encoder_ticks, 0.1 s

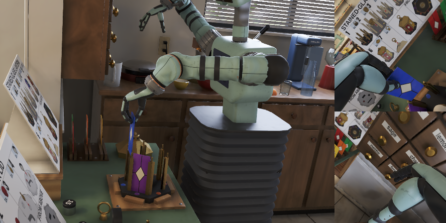R joints 129 96 -75 134 -110 106 -147, 346 -226 448, 0 0 -100, 100 0 0, 81, tips 13 -10 103, 18 89 104, 3 90 105. L joints 68 95 -64 100 108 -55 31, 522 404 248, -1 -4 -100, -99 17 0, 0, tips 13 -34 104, 17 -46 105, 4 -44 104. Torso joints 266. Base. Camera 745 1551 649, -26 -92 -30, -96 24 11
3518,3145,1193,3568,794,3254,379,81,13,-10,103,18,89,104,3,90,105,2826,3133,1323,3190,3273,1418,2401,0,13,-34,104,17,-46,105,4,-44,104,266,0,0,2048

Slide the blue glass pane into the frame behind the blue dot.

3518,3145,1193,3568,794,3255,378,81,13,-10,103,18,89,104,3,90,105,2812,3131,1319,3194,3255,1438,2402,0,13,-42,102,17,-42,103,4,-41,102,266,0,0,2048
